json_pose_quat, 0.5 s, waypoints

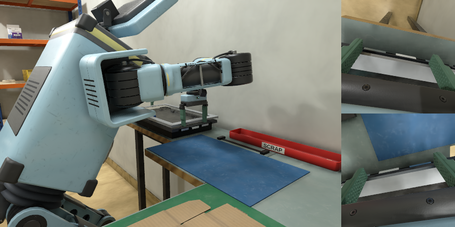R 490 -76 69, -1 -5 -100, -100 7 1, 110. L 526 402 69, 0 4 -100, 100 -7 0, 110. Base. Camera -221 -806 332, 61 77 -22, 78 -62 -2
{"right": {"position": [0.490, -0.076, 0.069], "rotation": [0.021, 0.682, -0.731, 0.013], "gripper": 0.110}, "left": {"position": [0.526, 0.402, 0.069], "rotation": [0.012, -0.731, -0.682, -0.014], "gripper": 0.110}, "base": [0.000, 0.000, 0.000]}

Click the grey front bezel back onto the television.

{"right": {"position": [0.490, -0.063, 0.066], "rotation": [0.004, 0.685, -0.729, 0.001]}, "left": {"position": [0.527, 0.390, 0.063], "rotation": [0.000, -0.731, -0.682, -0.003]}}
